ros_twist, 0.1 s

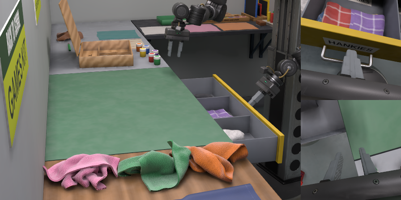R 377 -241 882, 14 -3 -99, 97 -21 14, 36. L 218 185 748, 69 -16 -71, -22 -98 1, 0. Base. Camera 1299 1720 1437, -35 -87 -34, -92 38 -1

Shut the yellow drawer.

right_twist: {linear: {x: 0.000, y: 0.000, z: 0.000}, angular: {x: 0.00, y: 0.00, z: 0.00}}
right_gripper: {position: 0.036}
left_twist: {linear: {x: 0.006, y: 0.004, z: -0.028}, angular: {x: 0.00, y: 0.00, z: 0.00}}
left_gripper: {position: 0.000}
cmd_vel: {linear: {x: 0.000, y: 0.000}, angular: {z: 0.00}}
